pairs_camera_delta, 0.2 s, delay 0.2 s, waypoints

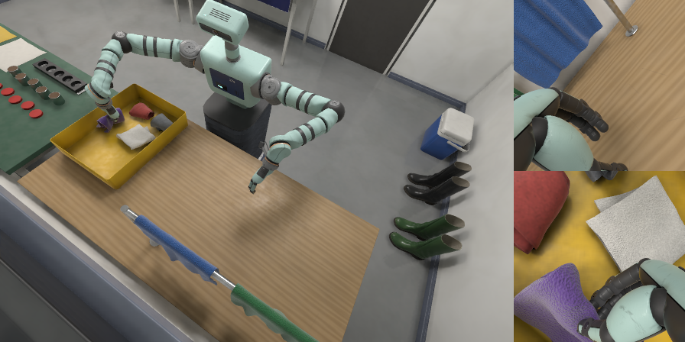R -730 -279 1180, -68 0 74, 52 71 48, 6, tips 14 30 104, 18 48 104, 4 48 104. L -2 59 975, -10 52 85, 61 -65 46, 36, tips 13 -15 105, 18 -64 105, 4 -64 105. Base. Camera 1832, 10 -52 -85

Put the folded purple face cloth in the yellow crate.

R: position x=+18 y=+18 z=+7 rotation rx=+0.0 ry=+0.1 rz=+0.0 grip=-6 thumb thumb_x=+0 thumb_y=+15 thumb_z=-6 index index_x=-1 index_y=-9 index_z=-3 middle middle_x=+0 middle_y=-4 middle_z=-1 | L: position x=+0 y=+0 z=+0 rotation rx=+0.0 ry=-0.1 rz=-0.5 grip=-1 thumb thumb_x=+0 thumb_y=+0 thumb_z=+0 index index_x=+0 index_y=-1 index_z=+0 middle middle_x=+0 middle_y=+0 middle_z=+0 | base forward=+0 left=+0 turn_left=+0.0
